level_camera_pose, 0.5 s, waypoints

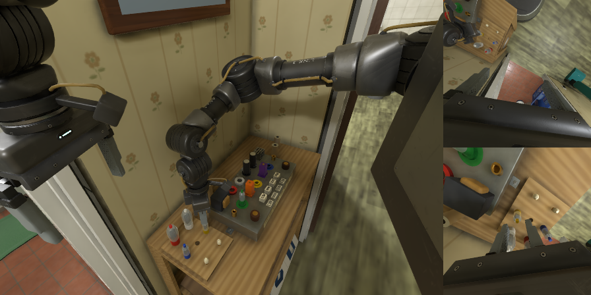R -94 568 433, 0 100 0, 20 0 -98, 34. L -202 218 205, 0 100 0, -28 0 -96, 110. Base. Camera 671, -3 58 82, 100 6 0
R476642358500600500520500402034 L450555301500600500472500404110 B500500500

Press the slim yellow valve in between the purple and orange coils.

R477650359500600500520500402034 L450554301
